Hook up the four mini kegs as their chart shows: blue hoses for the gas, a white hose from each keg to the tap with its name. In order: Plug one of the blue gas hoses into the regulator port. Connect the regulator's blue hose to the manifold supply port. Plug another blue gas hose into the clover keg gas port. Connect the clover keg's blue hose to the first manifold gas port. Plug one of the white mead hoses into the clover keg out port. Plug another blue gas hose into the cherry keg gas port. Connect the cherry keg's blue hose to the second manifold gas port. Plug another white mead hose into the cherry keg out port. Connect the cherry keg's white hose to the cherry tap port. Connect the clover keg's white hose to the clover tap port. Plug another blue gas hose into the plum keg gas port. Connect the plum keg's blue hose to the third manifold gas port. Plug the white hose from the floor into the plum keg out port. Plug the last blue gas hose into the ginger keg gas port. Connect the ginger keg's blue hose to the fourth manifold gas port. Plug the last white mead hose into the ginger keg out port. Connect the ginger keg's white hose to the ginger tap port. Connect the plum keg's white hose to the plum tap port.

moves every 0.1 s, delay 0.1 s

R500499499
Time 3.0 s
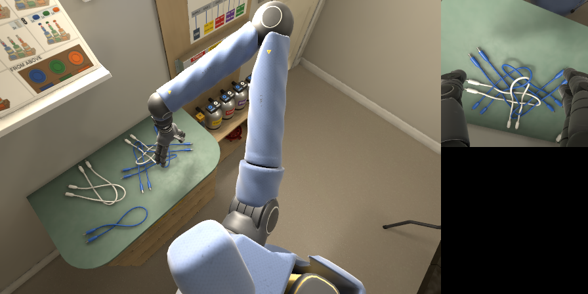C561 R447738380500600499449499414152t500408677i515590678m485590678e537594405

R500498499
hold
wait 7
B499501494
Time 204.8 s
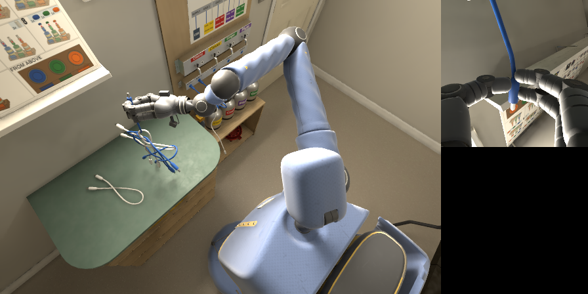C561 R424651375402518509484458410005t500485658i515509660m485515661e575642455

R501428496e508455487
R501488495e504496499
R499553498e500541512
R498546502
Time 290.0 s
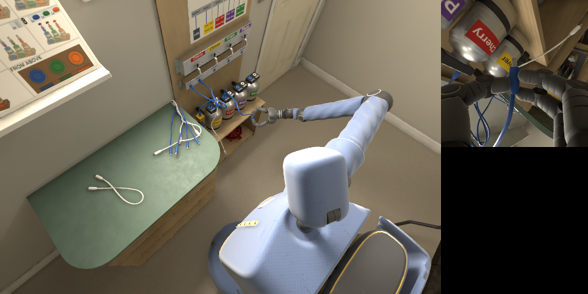C561 R566807486406533502520561424007t500484658i515514661m485512660e690687421

R502440521520486510500
R494443523520486511500
R480449526522487513500
R467456529524487515500
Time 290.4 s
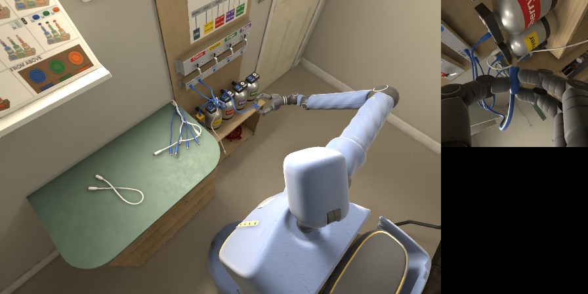C561 R566782495403521491523583448007t500484658i515514661m485512660e689686422

R457462532525488517500e472551518
R451466534524490517500t500515492i500486493m500487493e463554522
R444470535520493515500t500514492i500487493m500488493e456550525
R441477535515495511500e451545526
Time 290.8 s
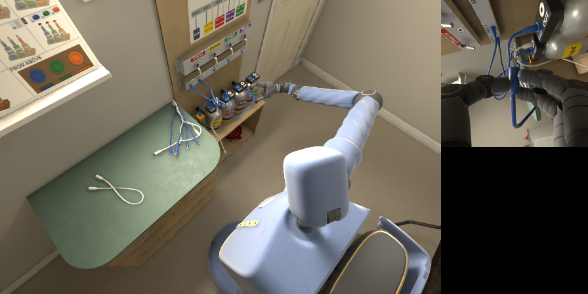C561 R548767508402503479507598482007t500484658i515514661m485512660e676704430

R441484535508498506500t500515491i500486492m500487492e451538524
R441490535504500502500t500517490i500484491m500485492e449535523
R445493534501501500500t500518489m500485491e447526523
R451495531e447516523
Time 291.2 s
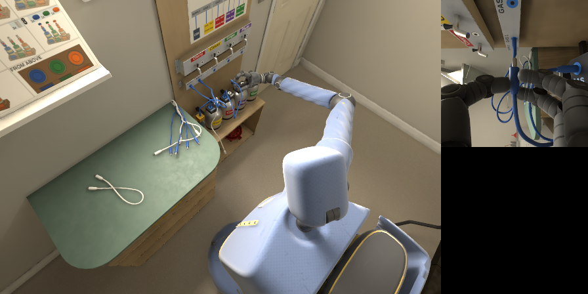C561 R523762522403497475499600493007t500484658i515514661m485512660e655717439

R461496526e453509521
R471497521
R483498514
R491499508
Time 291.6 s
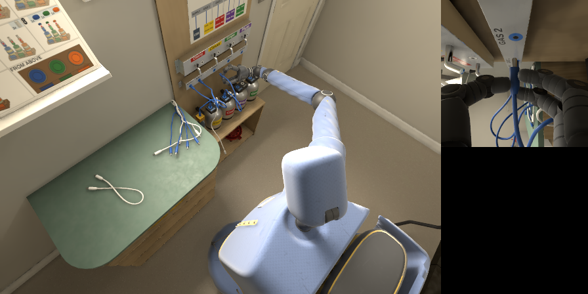C561 R508761533403497475499600492007t500484658i515514661m485512660e640719445

Rt500516490m500486492
R499498500t500513493i500487493m500489494
hold
hold
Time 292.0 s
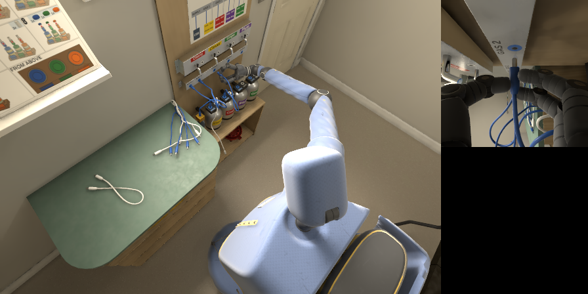C561 R506761534403498476499600492007t500484658i515514661m485512661e639719446

hold
hold
hold
hold
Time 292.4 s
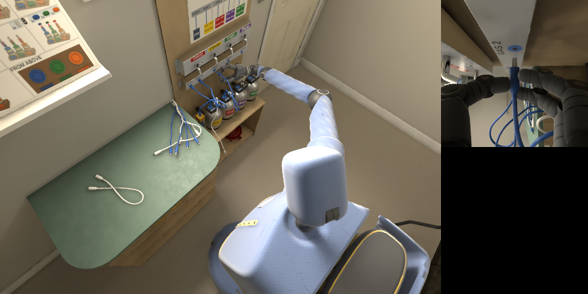C561 R506761534403498476500600492007t500484658i515514661m485512661e639719446

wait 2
R500498499
R499498500500501500500
R497498501500502500500
R497498502500503500500
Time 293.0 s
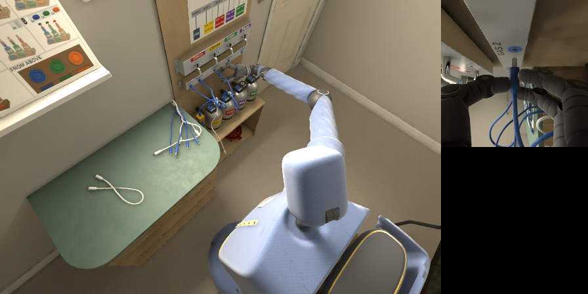C561 R506761535403498478499600492007t500484658i515514661m485512661e639719446

R497498502500503500500
R497499502500503500500
R496499501
R496498501500501500500
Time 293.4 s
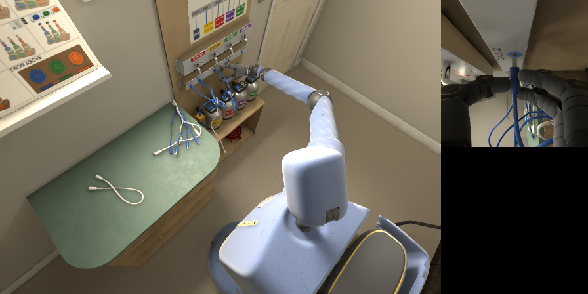C561 R504762536402497481499600492007t500484658i515514661m485512661e639720445

R497497501
R497498502
R497498502
R497498502
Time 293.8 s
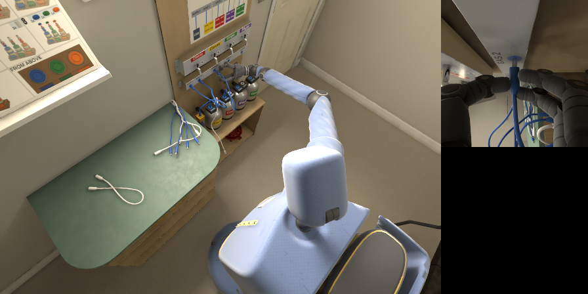C561 R503761537402497481499600492007t500484658i515514661m485513661e638720446

R500498498t500515491i500486492m500487492
R500498498
hold
hold
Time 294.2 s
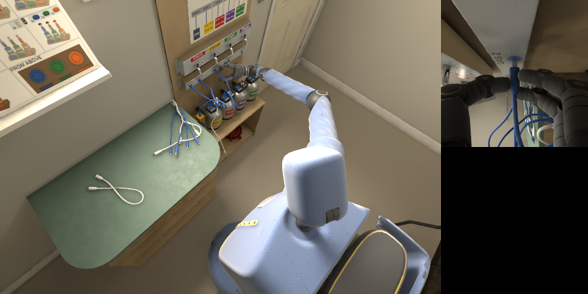C561 R503761537402497482499600492007t500484658i515514661m485512660e638720446

hold
hold
Rt500513493i500487493m500489494
hold
hold
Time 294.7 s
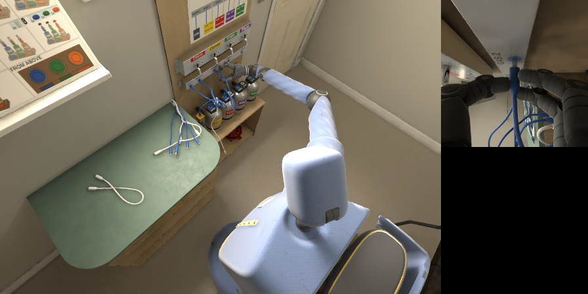C561 R503761537402497482499600492007t500484658i515514661m485512660e638720446

hold
R501498498
R502498497
R501497497
R499497497
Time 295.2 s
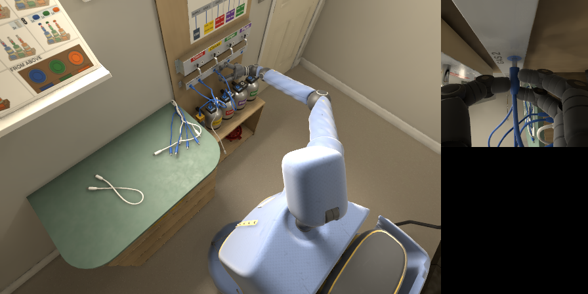C561 R504761537402497482499600492007t500484658i515514661m485512660e638720445

R497497498
R496498500
R496498501
R497498502
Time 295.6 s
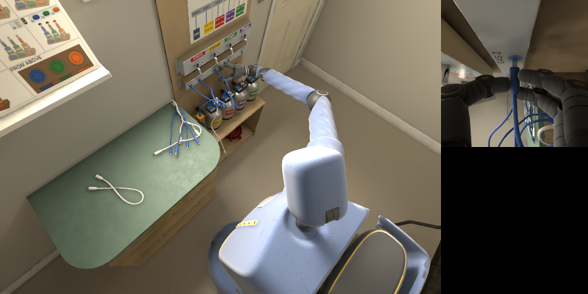C561 R503761537402497482499600492007t500484658i515514661m485512660e637720446

R497497501m500488494
R498497500
Rt500515492i500485492m500487493
Rt500517490i500484491m500485492
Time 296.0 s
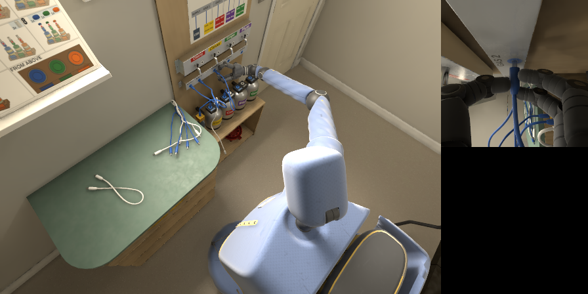C561 R502761538402497482499600492007t500484658i515514661m485512661e636720446

Ri500483490m500485491
hold
R497498501
R496497502
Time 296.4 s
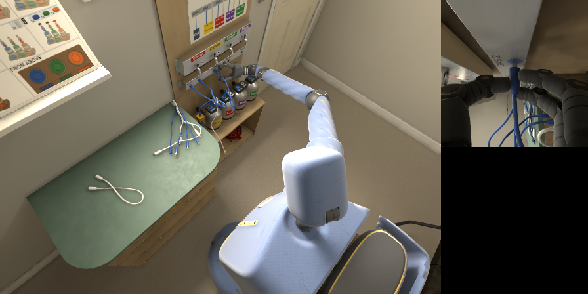C561 R502761538402497482499600492007t500484658i515514661m485512660e636721446

R494497502
R494497502
R494497502
R493497503
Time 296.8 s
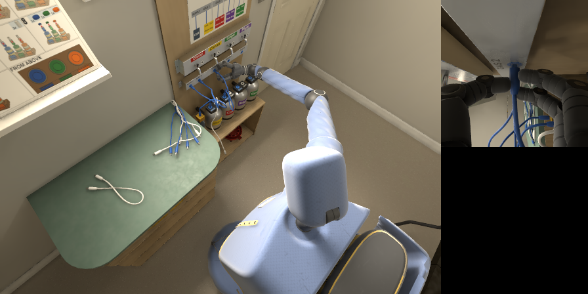C561 R501761539402497482499600492007t500484658i515514661m485512660e635721447

R492497504
R492498504
R492498504
R492497504
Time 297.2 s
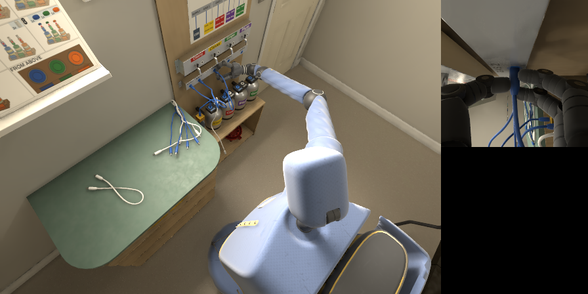C561 R500761540402497482499600492007t500484658i515514661m485512660e633721447

hold
R492497504
hold
hold
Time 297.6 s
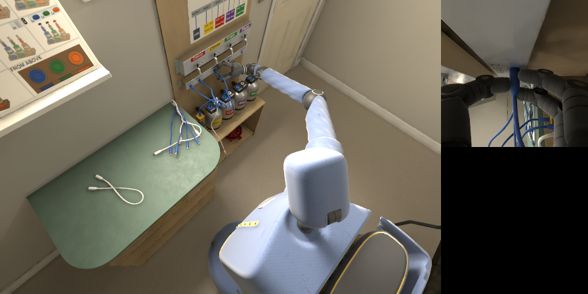C561 R500761540402497482499600492007t500484658i515514661m485512659e632721447

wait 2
R495497502
R497497500i500484491m500485493
R498497500t500511493i500490493m500491495
Rt500500498i500501497m500503499
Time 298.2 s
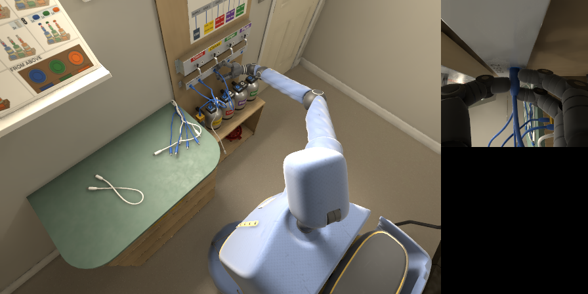C561 R500761540402497482499600492007t500484658i515514661m485512659e632721447

Rt500492501i500509499m500510501
Rt500491502i500510500m500511502
R498497499t500491503i500509501m500510501
Rt500497501i500509503m500504501
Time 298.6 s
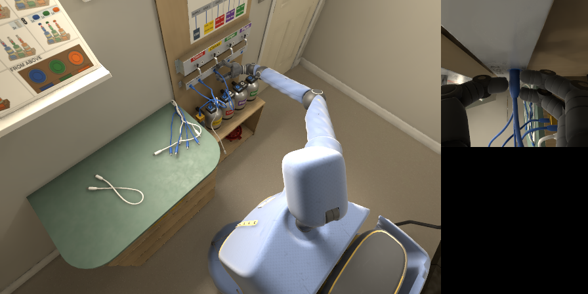C561 R499761540402498482499600492021t500476658i515519658m485522660e632721447

Ri500508503m500501500
Rt500498500i500509503m500502500
R502497498i500509503
R506497497t500498500i500503501
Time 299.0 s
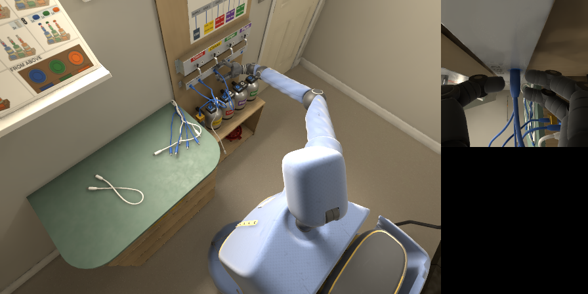C561 R499761540402498482499600492031t500473659i515528661m485525660e632721447

R514498496i500498499
R519498495i500496499
R526498494i500497499
R531498493
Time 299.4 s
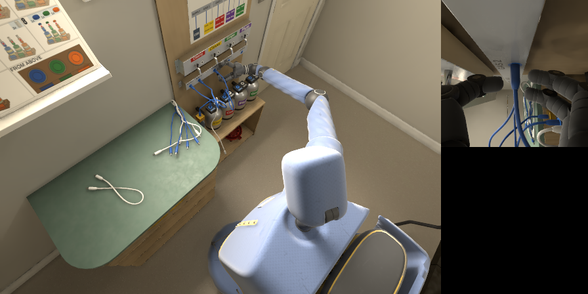C561 R505761539402498482499600492033t500472659i515528661m485526660e639720446

R539497494
R546494496
R553491498
R555485497
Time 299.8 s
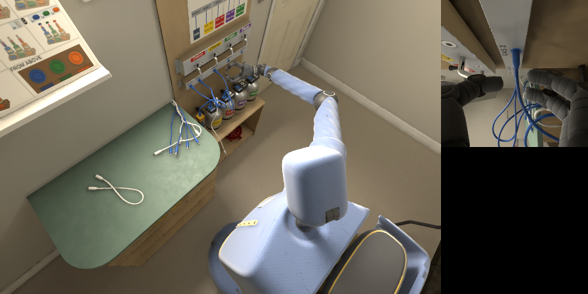C561 R523760538402498482499600492032t500472659i515527660m485526660e651717441

R552476492
R546467486
R538457478
R531451473t500502500i500497500m500497500
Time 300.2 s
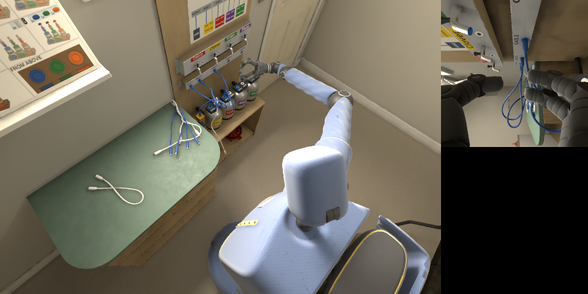C561 R543750535402498482499600492032t500472659i515527660m485526660e668708434

R522449468499500499500t500503499i500497499m500497499
R513450464498500497500t500501500i500498500m500498500
R498454459496500493500t500503498i500497499m500497499
R483459455493500490500t500501500i500499500m500499500
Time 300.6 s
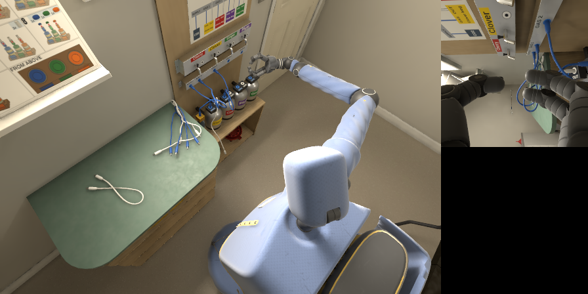C561 R552733524401500483502600491028t500474658i515525660m485524660e682694428

R470462451491501487500t500502499i500497499m500498499
R464465449491502484500t500500501i500500501m500501501
R462467449491502483500
R462468449490502483500
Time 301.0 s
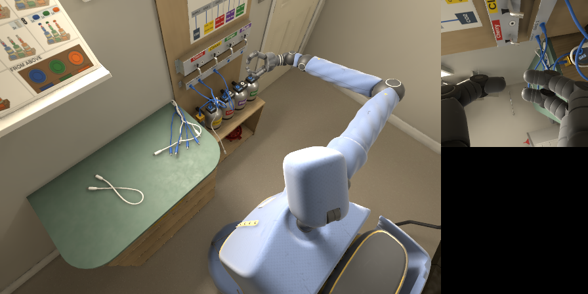C561 R540716502403519484522595478025t500476658i515523660m485523660e692670420

R461467449490503482500
R461467449491504482500
R463469452492504484500
R467472456493504486500
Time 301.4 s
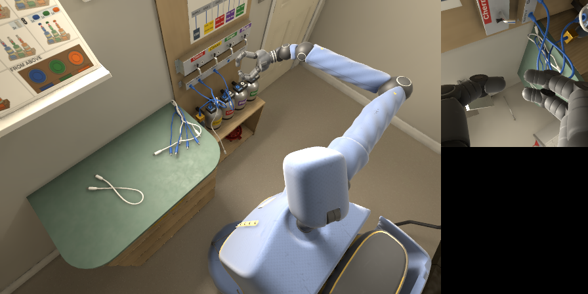C561 R526705484408537485540585466026t500475659i515523660m485524660e692669420

R470474461494504487500
R474477465495504488500e465539529
R476480469495503489500
R476480469495503490500
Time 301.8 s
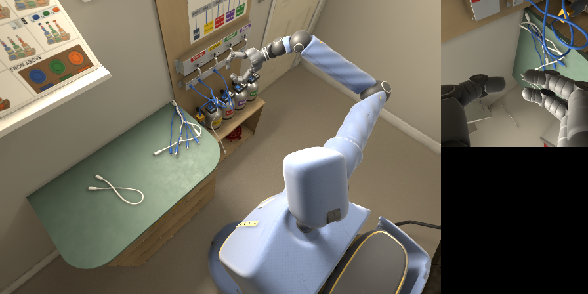C561 R514695466416553488552572455026t500475659i515523660m485524660e677687432

R473484470494505490500
R470488472493507489500
R468492474493509488500
R468500479493511488500
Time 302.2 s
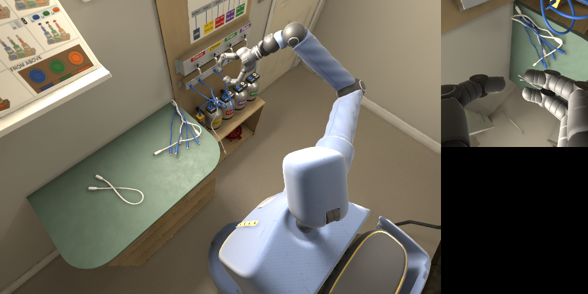C561 R503690454424564490558560444026t500475659i515523660m485524660e653694446

R469509486492514489500e449499523
R470514490492515490500e461491517
R469518492492517491500e467481514
R465524494492521490500e468475513
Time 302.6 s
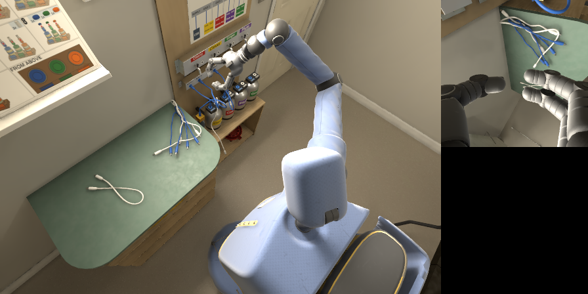C561 R491694449433574496553544427026t500475659i515523660m485524660e634690454

R460530496491524490500e460471514
R456534496491528490500e453467514
R453538496492531490500e445465513
R450539496493534491500
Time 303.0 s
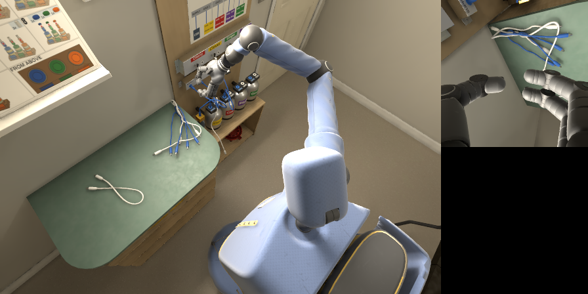C561 R477706448443582506532528410026t500475659i515523660m485524660e620681458

R448541495494535492500e428461507
R448543497496534494500e427454501
R451544499498532495500e427450495
R459545504499526496500e436457491
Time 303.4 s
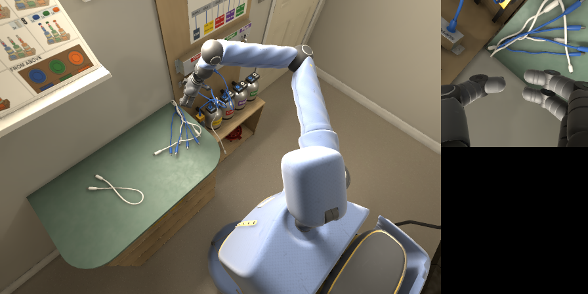C561 R456724447460589521489518402026t500475659i515523660m485524660e590663460

R467542509500518498500e450467490
R478535510500510499500e468478492
R487526508e482484494
R494514505e493492497
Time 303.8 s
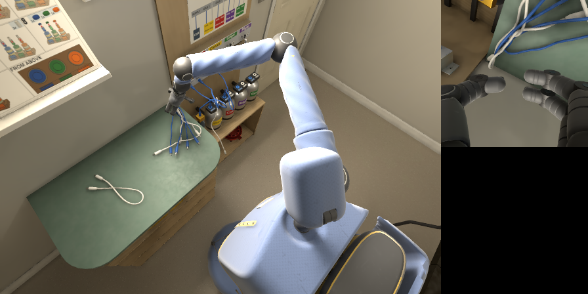C561 R441743451472591529462518409026t500475659i515523660m485524660e567646454

R498505501
hold
hold
hold
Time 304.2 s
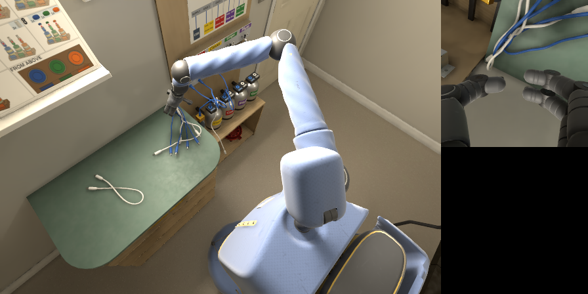C561 R440745452472591529462518409026t500475659i515523660m485524660e566645454

hold
R499499498
hold
R499499498
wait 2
R496501491500496498500
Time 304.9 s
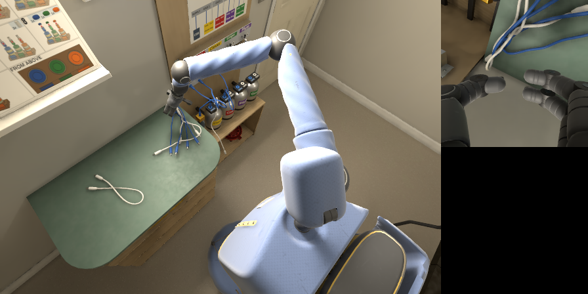C561 R440746451472591529463517409026t500475659i515523660m485524660e566645454

R491505481499492496500
R484510466498486492500
R478513455497480489500e458500490
R473516445496476486500e447498485
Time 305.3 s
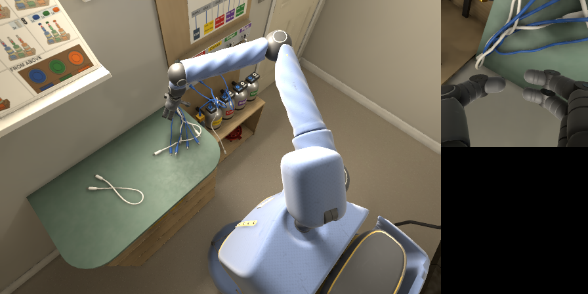C561 R436749442475594523478518404026t500475659i515523660m485524660e555645451

R471517441496473486500e443497481
R471518439495472487500e440488474
R472518441494472488500e441491472
R473517444493474489500e445500473
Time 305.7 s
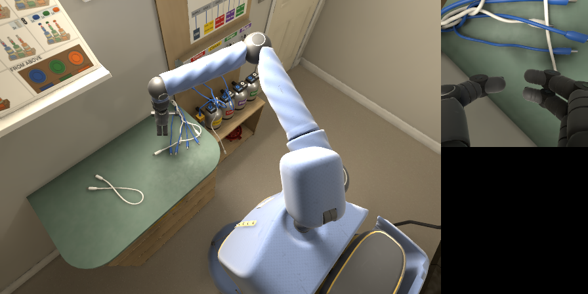C561 R425757417487599511519513403026t500475659i515523660m485524660e531641441

R476516449493477490500
R482512461495482493500
R488507474496488496500
R495502487498494498500
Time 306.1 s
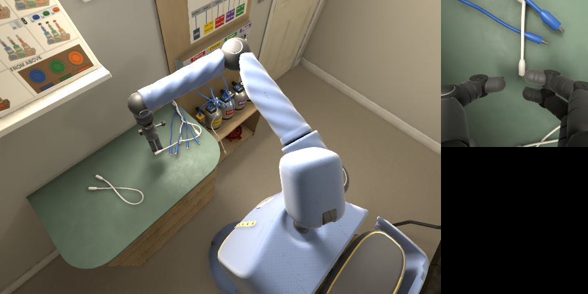C561 R417764398499600501549502413026t500475659i515523660m485524660e515643432

R499500495
hold
hold
R502506500
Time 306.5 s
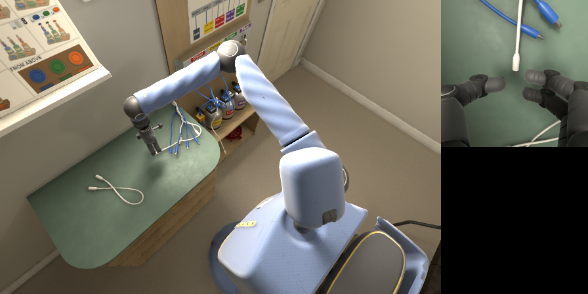C561 R416765396500600500552500414026t500475659i515523660m485524660e514644431

R505514501
R509525502
R511530503500501500500t500501500i500499500m500499500
R509529502e501518505
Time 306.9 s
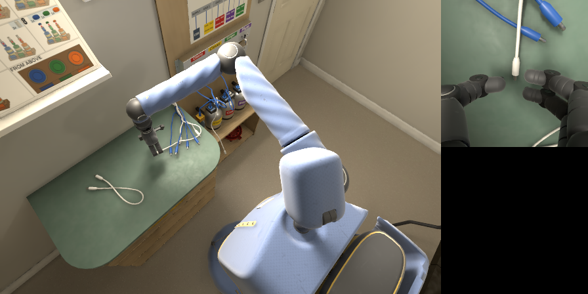C561 R419772397500600500551500414026t500475659i515523660m485524660e515650433

R506524500
R503519499
R501516498
R500512499
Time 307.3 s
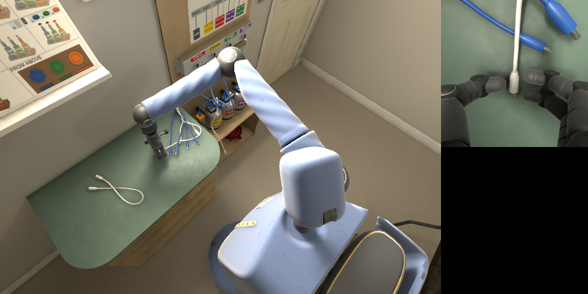C561 R421782398500600500551500414024t500476659i515522660m485523660e515653434

R500508499
R500503499
hold
hold
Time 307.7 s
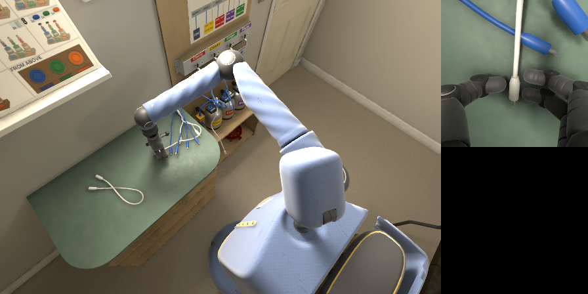C561 R421786398500600500551500414024t500476659i515522660m485523660e514656434

Ri500499500
R500500499t500501500m500499500
hold
R500501498
R499501498
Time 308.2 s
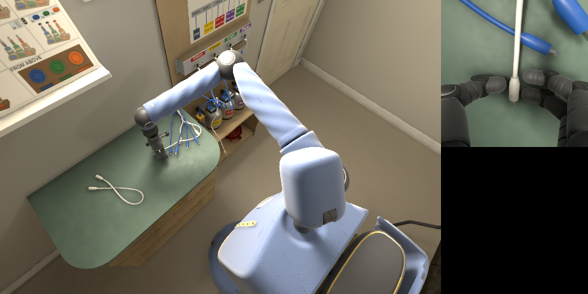C561 R421786398500600500551500414022t500477659i515521660m485522660e514657434

hold
R500500499
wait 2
R500500499
Rt500504500i500496500m500496500
Ri500495500m500495500
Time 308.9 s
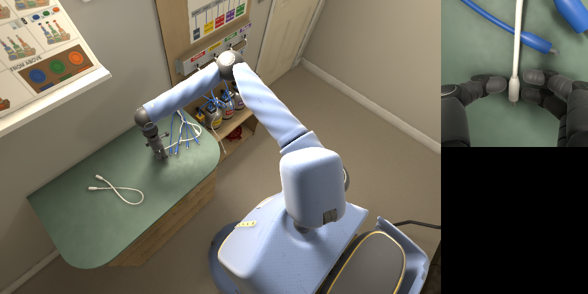C561 R420786398500600500551500414022t500477659i515521660m485522660e514657434

Rt500504500i500495500m500495500
Rt500503500i500495500m500495500
Rt500499500i500495500m500495500
Rt500498500i500495500m500501500
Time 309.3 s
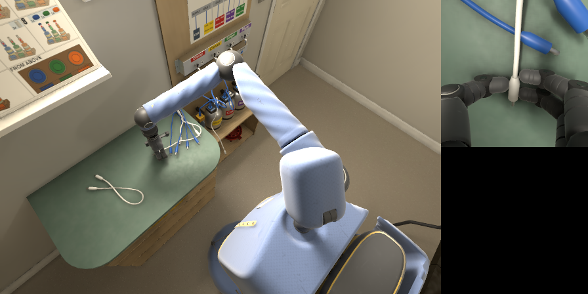C561 R420786398500600500551500414012t500481659i515514660m485516660e514657434

Ri500495500
Rt500507497i500497498m500495498
Rt500514493i500493495m500489495
Rt500519490i500488492m500485493
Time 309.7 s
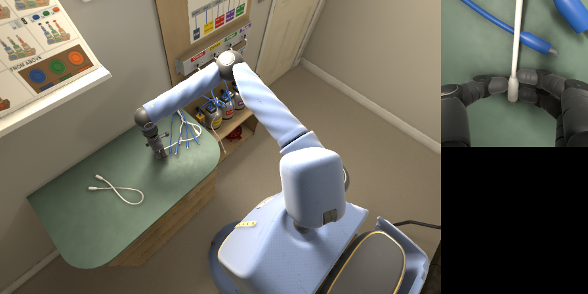C561 R420787398500600500551500414009t500482658i515512659m485515659e514657434

Ri500487493m500486493
hold
Rm500485493
hold
R500500499
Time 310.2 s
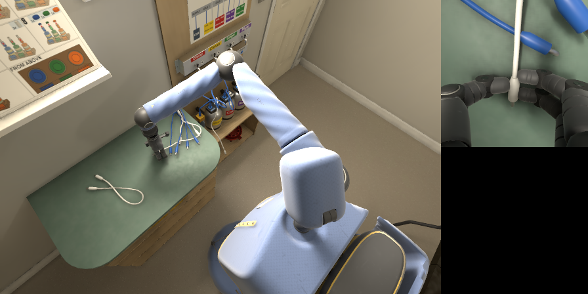C561 R420787398500600500551500414008t500483658i515512659m485515659e514657434

hold
hold
hold
hold
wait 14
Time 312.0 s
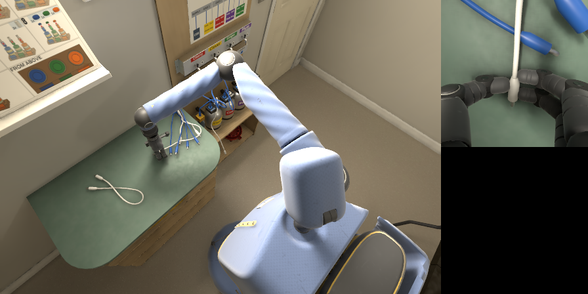C561 R420787398500600500551500414008t500483658i515512659m485515659e514657434

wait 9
R501499498
R502498497
R504492495500501500500
R506484494500501501500
